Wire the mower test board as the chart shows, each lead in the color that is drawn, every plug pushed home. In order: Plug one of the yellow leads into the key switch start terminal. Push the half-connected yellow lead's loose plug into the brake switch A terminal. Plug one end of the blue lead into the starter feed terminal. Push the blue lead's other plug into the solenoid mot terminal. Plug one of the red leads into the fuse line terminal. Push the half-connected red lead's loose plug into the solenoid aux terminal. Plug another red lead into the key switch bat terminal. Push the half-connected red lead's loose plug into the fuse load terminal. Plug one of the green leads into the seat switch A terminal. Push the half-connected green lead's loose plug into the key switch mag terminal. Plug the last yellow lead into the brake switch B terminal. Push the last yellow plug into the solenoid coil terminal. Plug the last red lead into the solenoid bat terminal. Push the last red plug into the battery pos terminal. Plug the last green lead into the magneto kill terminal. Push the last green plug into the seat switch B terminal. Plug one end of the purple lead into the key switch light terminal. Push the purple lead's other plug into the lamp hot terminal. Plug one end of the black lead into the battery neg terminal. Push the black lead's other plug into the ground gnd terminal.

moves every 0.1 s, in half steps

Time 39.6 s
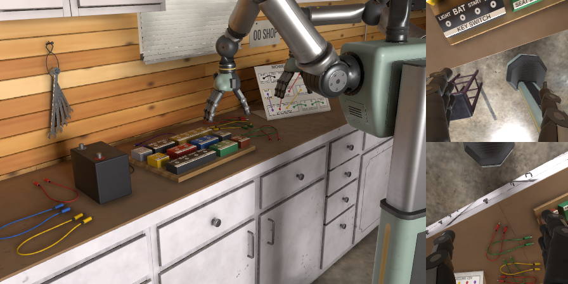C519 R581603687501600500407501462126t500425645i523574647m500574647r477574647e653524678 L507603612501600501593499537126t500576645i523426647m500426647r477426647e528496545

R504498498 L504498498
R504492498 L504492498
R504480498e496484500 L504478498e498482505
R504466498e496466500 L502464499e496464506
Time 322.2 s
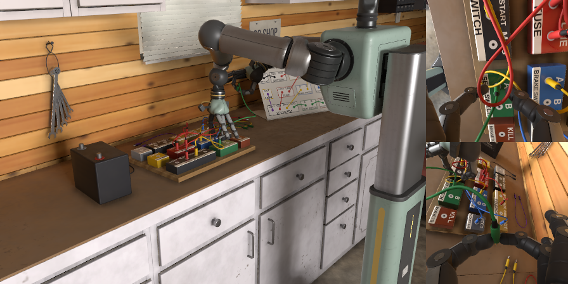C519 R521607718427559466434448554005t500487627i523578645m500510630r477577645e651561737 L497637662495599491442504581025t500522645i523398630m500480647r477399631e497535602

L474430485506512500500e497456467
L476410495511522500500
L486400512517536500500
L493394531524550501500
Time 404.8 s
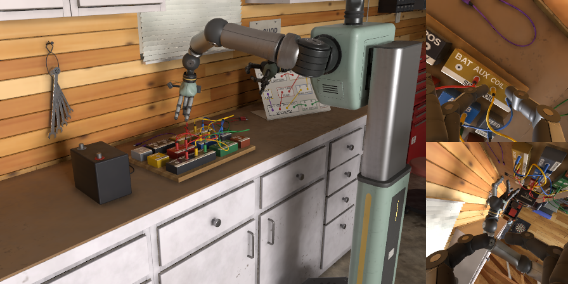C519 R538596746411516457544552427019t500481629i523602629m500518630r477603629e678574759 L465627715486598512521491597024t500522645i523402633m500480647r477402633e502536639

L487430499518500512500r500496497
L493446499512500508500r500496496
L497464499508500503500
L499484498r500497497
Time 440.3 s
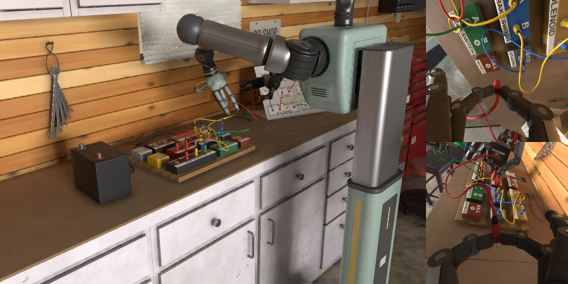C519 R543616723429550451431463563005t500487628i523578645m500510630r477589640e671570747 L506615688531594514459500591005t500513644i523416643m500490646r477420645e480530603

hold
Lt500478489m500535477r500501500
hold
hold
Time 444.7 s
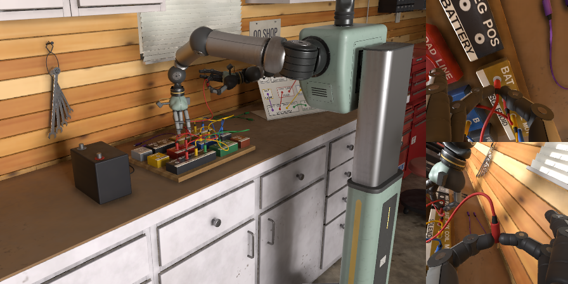C519 R488607743405517476470444577005t500487628i523578645m500510629r477589640e633587745 L457641694498600500466499594005t500513644i523416643m500490646r477423645e489542629

L503512497
L503512497
L501514497
L501516497
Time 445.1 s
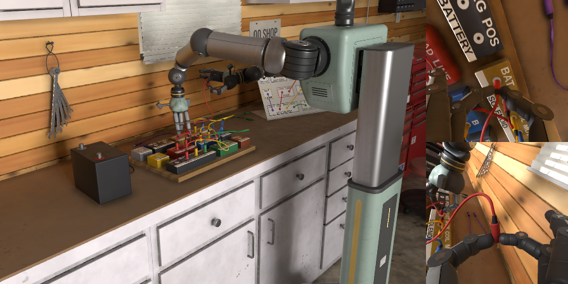C519 R489607743405517476470444577005t500487628i523578645m500510629r477589640e633587745 L457642695498600501466499594005t500513644i523416643m500490646r477423645e489543630

L503518497
L503518497
L503516497
L503512497
hold
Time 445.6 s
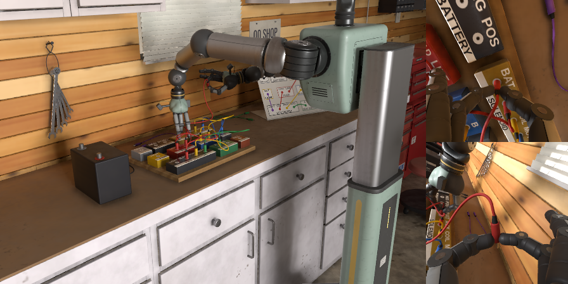C519 R489607743405517476470444577005t500487628i523578645m500510629r477589640e633587745 L457644695498600501466499594005t500512644i523416643m500490646r477423645e489544630

hold
L503508497t500488495i500498499m500519491
L503504497t500501500i500499500m500501500
L503502497m500500501
L502498495t500501500m500500499
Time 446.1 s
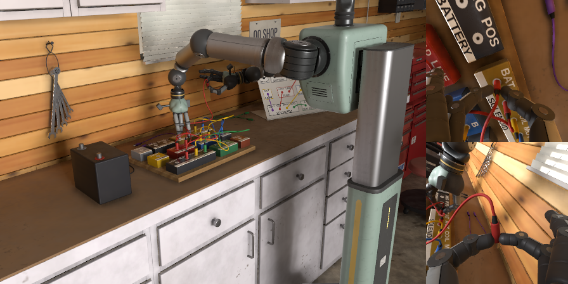C519 R488607743405517476470444577005t500487628i523578645m500510629r477589640e633587745 L457644695498600500466499594009t500514644i523416643m500488647r477423645e489544630

L500494494i500501500m500500499
L495490493t500501500i500499500m500499499r500498499
L487478490t500505500i500497498m500495500r500494497
L480466489t500508500i500489493m500492500r500485492
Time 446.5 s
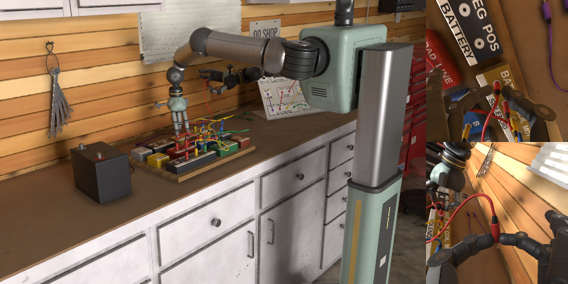C519 R488607743405517476470444577005t500487628i523578645m500510629r477589640e633587745 L455641693498600500466499594014t500517644i523414642m500485646r477419643e489543629

L474450489503502501500t500506500i500489492m500494500r500485491
L475438491508506503500i500490493r500483489
L483424496517516510500i500495496m500499501r500488491
L494416507524526516500i500495496r500490492
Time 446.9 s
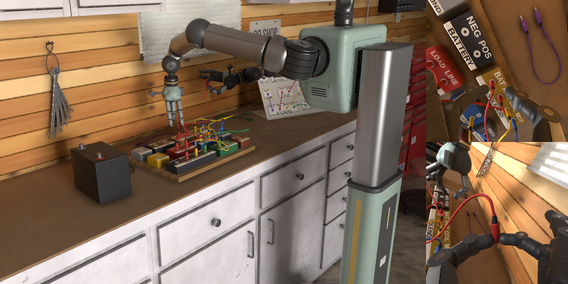C519 R488607743405517476470444577005t500487628i523578645m500510629r477589640e633587745 L450626693493599510475489596024t500521644i523404635m500480646r477402632e486535622

L511408521533536523500i500496497r500492494
L528408536538546530500i500496497r500494495
L540406551539554536500i500496497r500499499
L546408561534558540500i500496496r500501501
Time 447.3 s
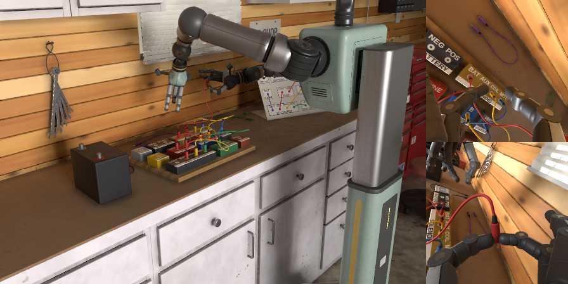C519 R488607742405517476470444577005t500487628i523578645m500510629r477589640e633587745 L456606703480589541516462591024t500522644i523401632m500480647r477396628e482525603

L554414573525562540500i500496496r500502502
L557422581518564538500i500497497
L562430589508564536500
L567440591500566532500
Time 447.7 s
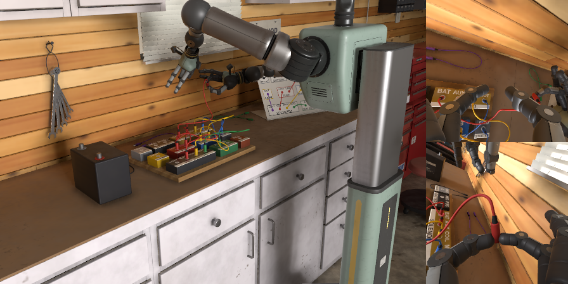C519 R488607743405517476470444577005t500487628i523578645m500510629r477589640e633587745 L469590722481578559566466567024t500522644i523398629m500480647r477397629e485518603

L570456592495566526500
L570472588494562522500
L562490572492554516500
L550506553493542509500
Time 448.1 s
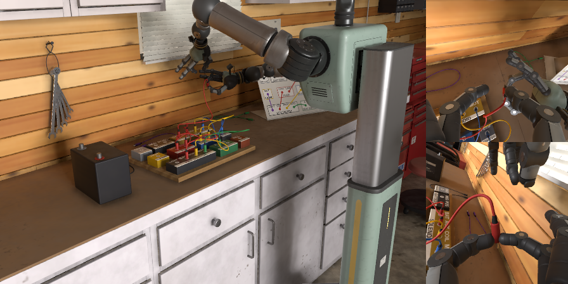C519 R488607743405517476470444577005t500487628i523578645m500510629r477589640e633587745 L483585740496580560593481533024t500522644i523398629m500480647r477397629e492515619

L533514528496526506500
L518516508499512503500
L510510498
L502502495
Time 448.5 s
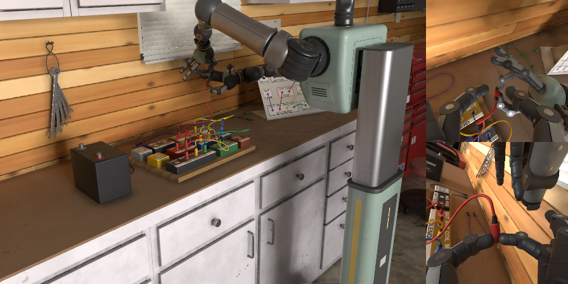C519 R488607743405517476470444577005t500487628i523578645m500510629r477589640e633587745 L487588743500581559595483525024t500522644i523398629m500480647r477397629e494516624

hold
hold
L503506497
L505512496
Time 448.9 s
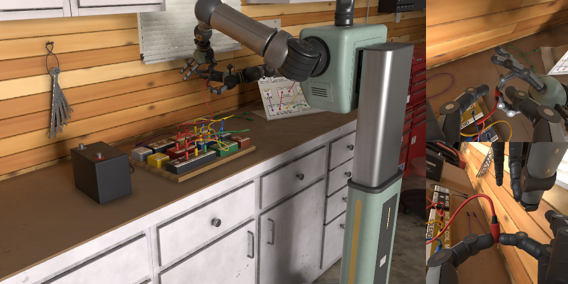C519 R488607743405517476470444577005t500487628i523578645m500510629r477589640e633587745 L487589743500581559595482525024t500522644i523398629m500480647r477397629e494516624

L507522495500502500500
L509528494502502499500
L510534494
L509534490
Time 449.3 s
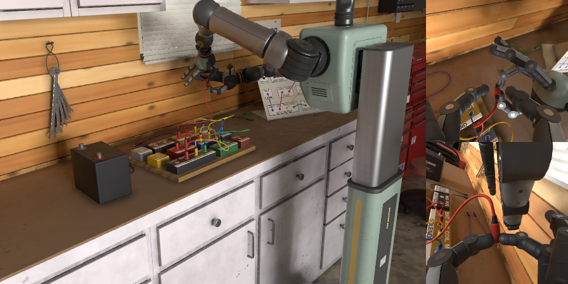C519 R488607743405517476470444577005t500487628i523578645m500510629r477589640e633587745 L488596742500581559595482524024t500522644i523398629m500480647r477397629e493519624

Rt500506498m500485489 L508526488499500498500e497510503
L508518488m500502500
L507510491m500503499
L505508491t500494498i500503502m500511496r500503503
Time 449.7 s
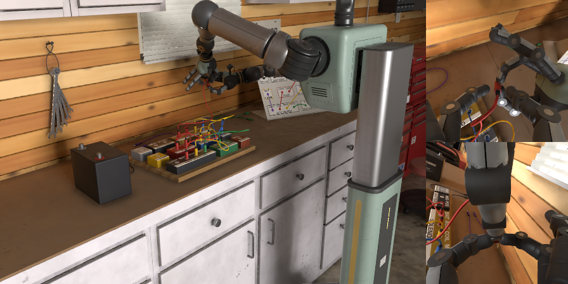C519 R488607743405517476470444577005t500487629i523578645m500510629r477589640e633587745 L490600740501581559595481524022t500521644i523398629m500482646r477397629e492520623

Lt500498501i500499500m500501500r500500499
Lt500497500i500500501m500505499r500501501
Lt500493498i500503503m500511496r500503502
Lt500499501i500500499m500500501r500498498
